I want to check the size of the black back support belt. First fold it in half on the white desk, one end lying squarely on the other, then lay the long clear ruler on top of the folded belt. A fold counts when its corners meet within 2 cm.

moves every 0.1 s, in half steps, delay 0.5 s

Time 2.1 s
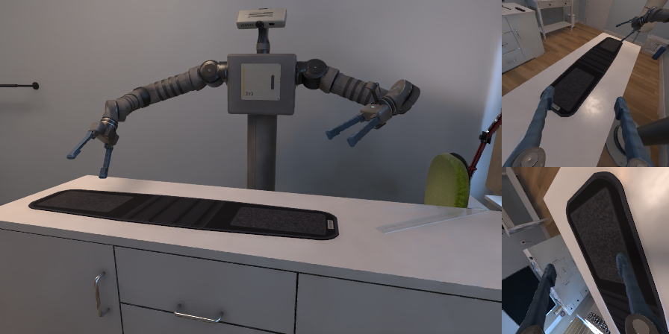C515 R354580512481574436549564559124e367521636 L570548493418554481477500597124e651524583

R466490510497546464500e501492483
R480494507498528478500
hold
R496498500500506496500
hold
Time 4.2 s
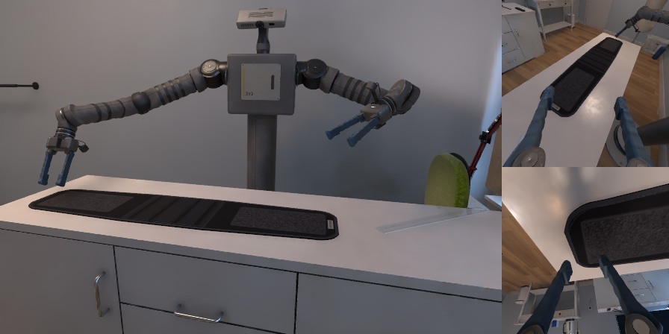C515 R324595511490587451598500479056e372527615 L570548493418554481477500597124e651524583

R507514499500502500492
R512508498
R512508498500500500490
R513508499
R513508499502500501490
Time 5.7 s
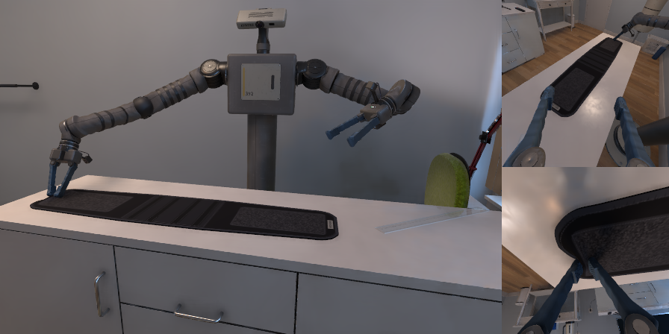C515 R328604508489587451598500478012e376532611 L570548493418553481477500597124e651524583

hold
hold
R502506501
hold
hold
hold
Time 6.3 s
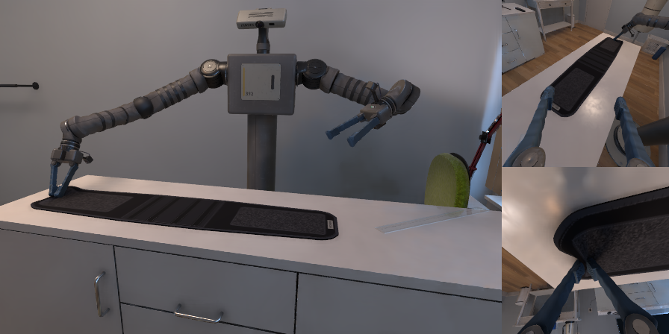C515 R328604508489587451598500478005e376532611 L570548493418553481477500597124e651524583

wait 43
R500482500 L525512493502498494495
R502452501 L549526486505496489486
R503414499 L583542476506494481500
R503384499 L605552470508494475478
R502368501 L620558465510494472500
R504362502 L625562465510492470469
R514362497501498498500 L627562464510492470500
R530368495 L629562465510492470492
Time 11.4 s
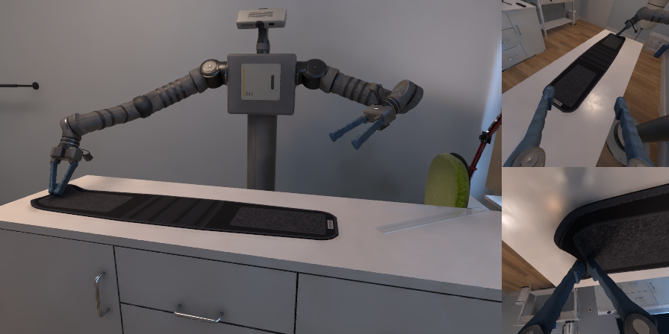C515 R329600508489587451598500478005e375531612 L574550491420557481476500597124e651523583

R559386488500498496500 L627562464510492470500
R585402483499500493500 L627564464509492467491
R609420478 L627564464509492467500
R616430476499500493500 L629562465509492467492
R623434475499500491500 L627560466510492470500
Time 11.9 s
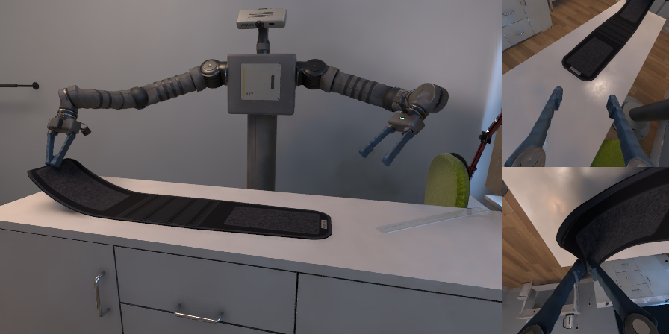C515 R330573507489587451598500478005e370521616 L599562484433572481471499596088e651519580

R625440476498500488500 L620558465509492469496
R628446473498498488500 L601548470508492475500
R628452473499498491500 L576536477505494478500
R631458472499498491500 L547522487
R633464473499500491500
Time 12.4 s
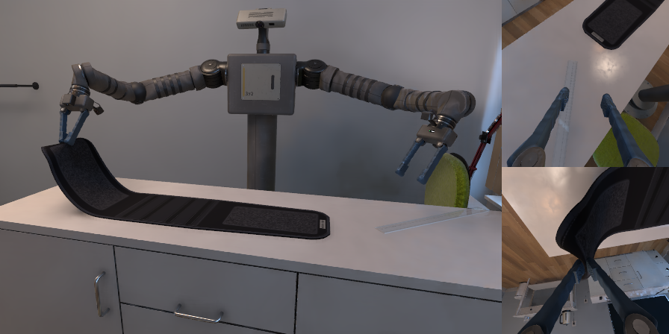C515 R349554503492586450597497478005e368516617 L625575476451586483466499594068e646517571

R635470471499500491500
R637476472499500491500
R637482472499498493500 L501500498501500498500
R637486472499498493500
R635490471499498493500
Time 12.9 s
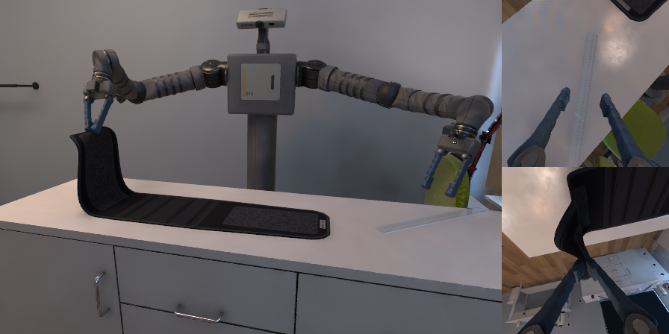C515 R375544497497586449597490478005e370515610 L643583471464592485462500593064e636514558

R638492470499500493500
R638494470497500492500
R637498472497500492500
R635502471497500492500
R637506472499498491500
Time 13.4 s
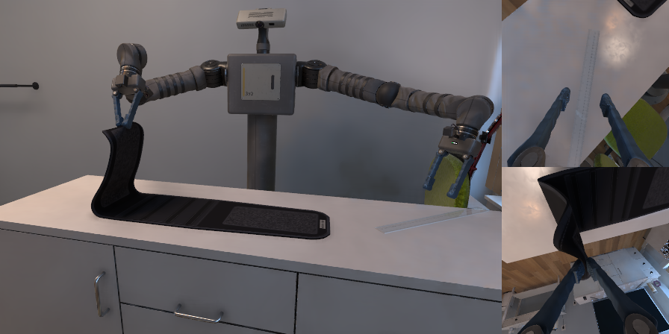C515 R404540491502586449597485479005e375516598 L643584471465593486462500593064e635514558

R637512472499498491500
R637516472499500491500
R635524471497500492500
R634528473497500492500e581528445
R633536473497500492500
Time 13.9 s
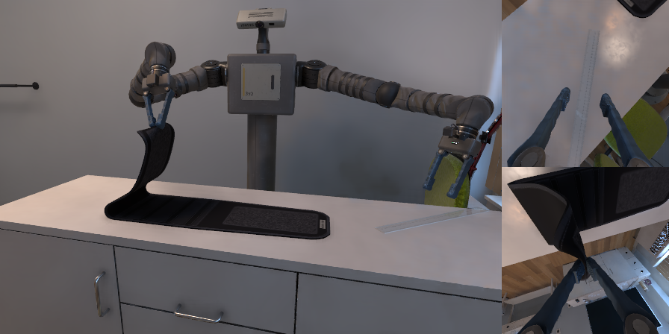C515 R432539485506585447596480479005e385518584 L643584471466593486462500593064e635514557

R630542474498500490500
R628548473
R625554476497498492500
R623560475497500492500
R620566476498500490500
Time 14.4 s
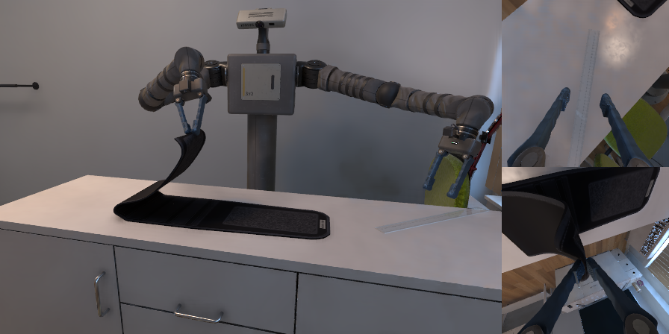C515 R460544479511584447594475479005e399521571 L643584471466593486462500593064e635514558

R618572477497500492500
R613576478497500492500
R611582479497500492500
R609584478497500492500
R606588479497498492500
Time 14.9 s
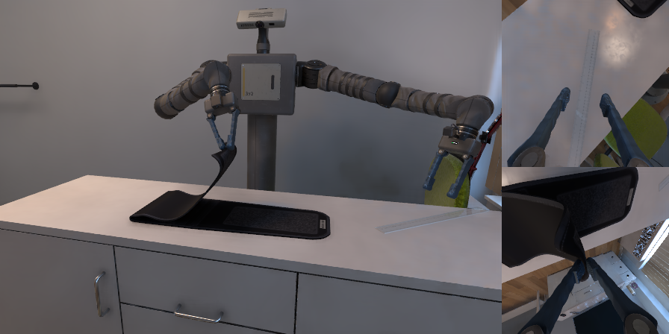C515 R486554473515583446593470479005e417528563 L643584471466593486462500593064e635514558

R604588478497498492500
R599588480497500492500
R592582482497500492500
R573566485
R554550490
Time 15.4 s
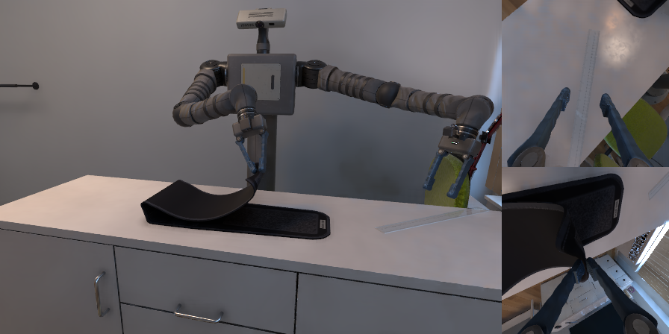C515 R510571468519581445591464479005e436535560 L643584471466593486462500593064e635514558

R531530493497500497500
hold
hold
hold
hold
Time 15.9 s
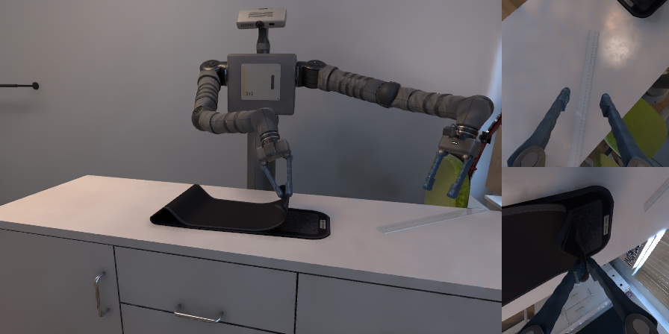C515 R527586464523580444590460480005e454539560 L643584471466593486462500593064e635514558

R517510496
R534522492
R550532490
R552536489
R550534490
R545530490500500500540
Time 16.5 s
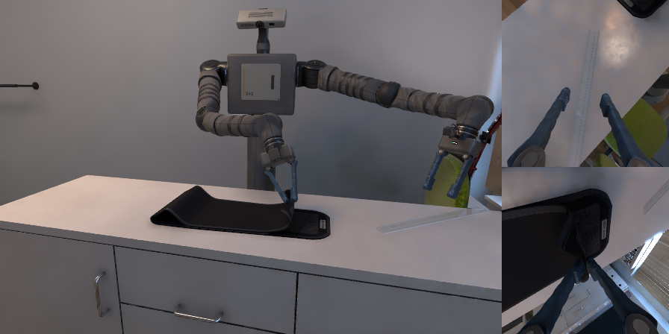C515 R531590463524579443589459481005e458540560 L643584471465593486462500593064e635514558

R531520493
hold
hold
R502500501
hold
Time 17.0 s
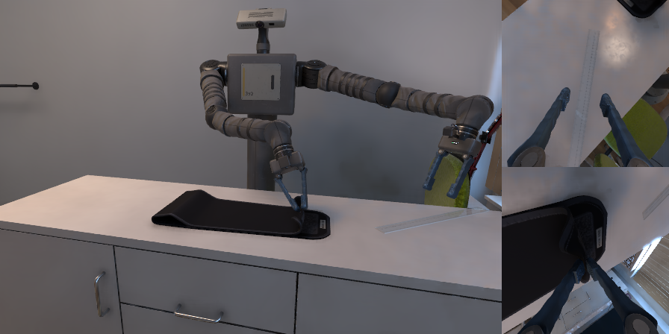C515 R540596461524579444589459481005e469537560 L643584471466593486462500593064e635514558

hold
hold
R500498500500500500514 L500504500501500498500
R504486500 L497526501504500491500
R509468499500500500522e499484491 L494554500507500483500
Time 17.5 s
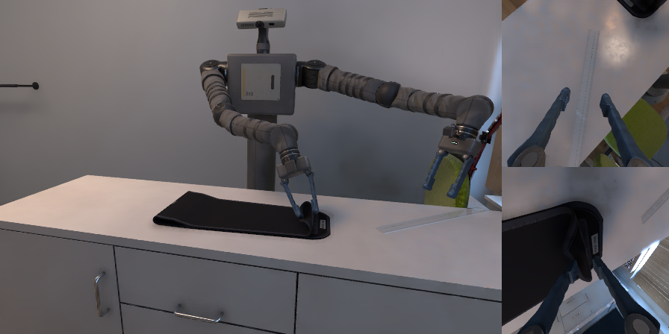C515 R544598460524579444589459481044e475535561 L643584471465593486462500593064e635514558

R508442501501500503500e490480487 L489580500511500474500
R501420509500500504525e476480484 L489590500512500470500
R480406522501500507500 L492582499510500476500
R455402536502500512506 L496564498507500483500
R423414544503500514500 L498550499
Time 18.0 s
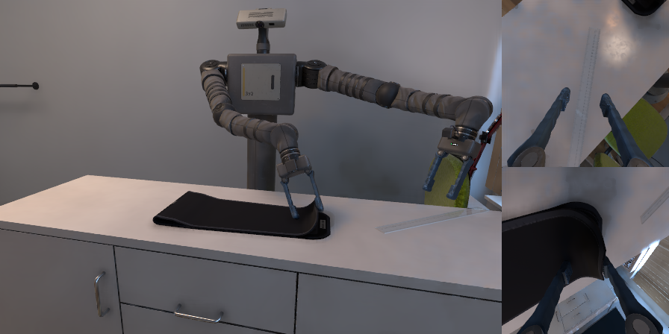C515 R544597460524579444589459480064e475535561 L643586471468594487462500593064e635514557

R400432549505500515500 L498540499502500496464
R380452550505500513500e388520504 L500528500
R369466550504500512504e383520510
R365478550504500512500e380518518
R364486547504500512503e385516522 L499510502
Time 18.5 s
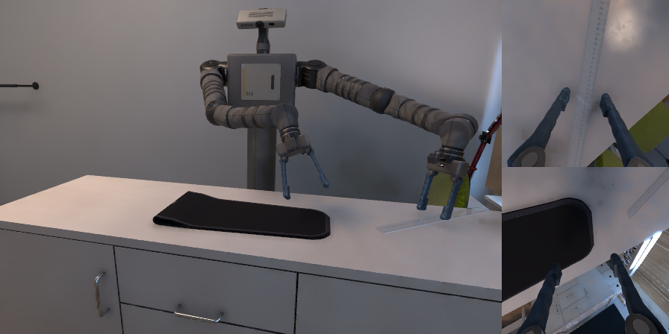C515 R541580464520580444591463480102e468533558 L641602471483598493462500593064e628519553

R364488547505502513500e389510528
R364490547505502513500
R364490547505500513500 L499508502500500500493
R364490547505500513505 L499508502500500500504
R362488547505500513500
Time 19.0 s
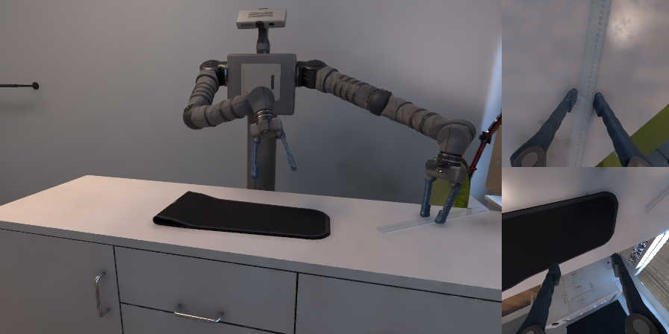C515 R516571475513583445594471480109e446537559 L641605471484598494462500593034e625521551

R364490547505500513500
R364490547505500513500
R364490547504500512504
R362488547503502514500
R362488547504502512503
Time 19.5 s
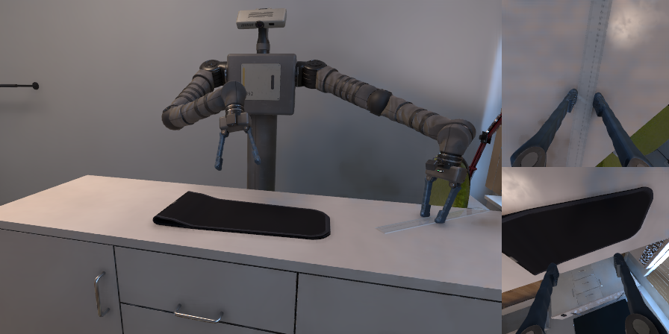C515 R488568485506584447596480479114e423539566 L641605471484598493462500593033e625521551

R364488547505500513500
R364488547505500513500
R371488544505500513500
R383490543504502512500
R406492533
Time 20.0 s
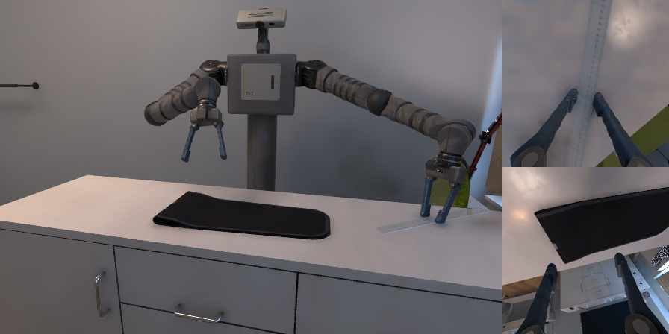C515 R460566495499586448597489479121e402536578 L641605471484598493462500593033e625521551

R434494525501500507500
R462496513
hold
hold
hold
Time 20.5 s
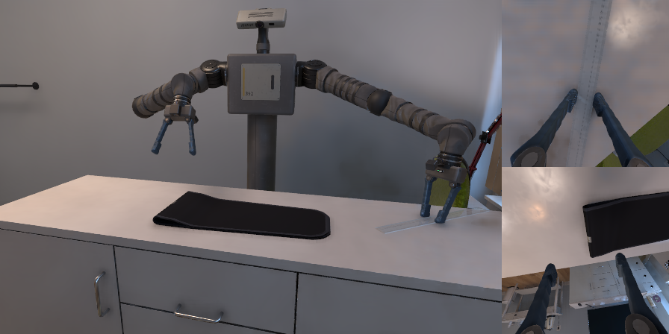C515 R436563504492586450598497479121e384530593 L641605471484598493462500593034e625521551

hold
L495484502500502500500
L487460501
L461434501500506500500
L432422502500510500500
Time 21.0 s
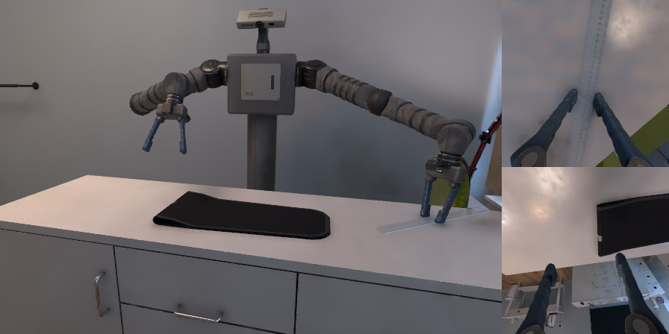C515 R427563507489586451598500479121e379527599 L641605471484598493462500593034e625521551

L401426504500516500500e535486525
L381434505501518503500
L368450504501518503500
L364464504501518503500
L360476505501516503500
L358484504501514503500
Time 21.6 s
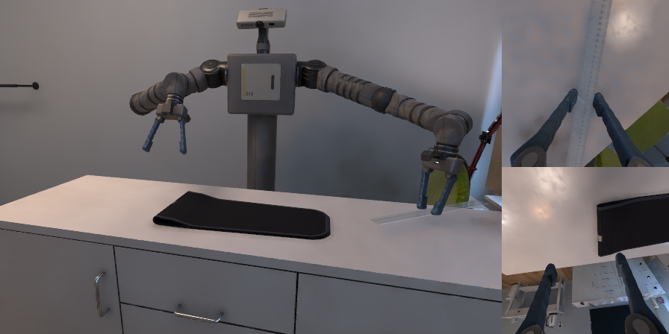C515 R427563507489586451598500479121e379527599 L636597471485599494465501594034e632519556

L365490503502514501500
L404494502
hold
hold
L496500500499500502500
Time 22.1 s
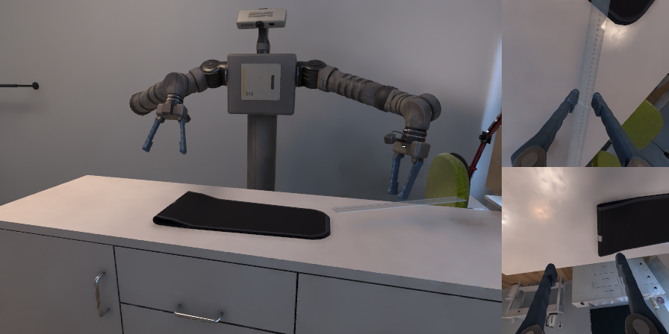C515 R427563507489586451598500479121e379527599 L610587472484599496477501597028e633518557

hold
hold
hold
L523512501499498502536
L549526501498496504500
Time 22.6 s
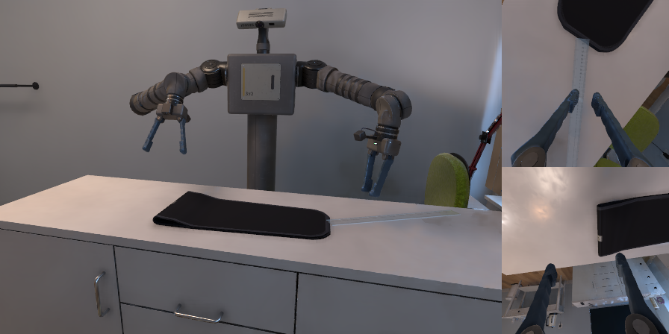C515 R427563507489586451598500479121e379527599 L592585472484599497483500598028e629518553

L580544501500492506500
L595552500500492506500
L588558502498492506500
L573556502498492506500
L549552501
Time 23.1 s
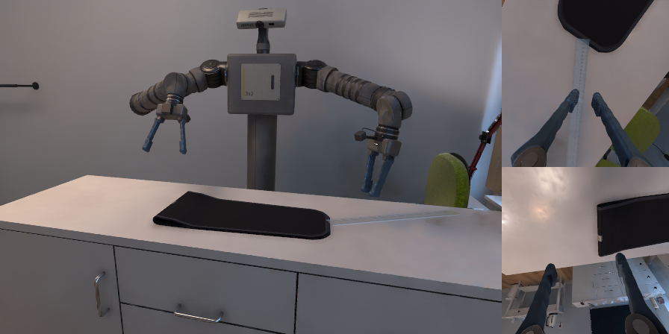C515 R427563507489586451598500479121e379527599 L593586472483598497482500598028e629519554

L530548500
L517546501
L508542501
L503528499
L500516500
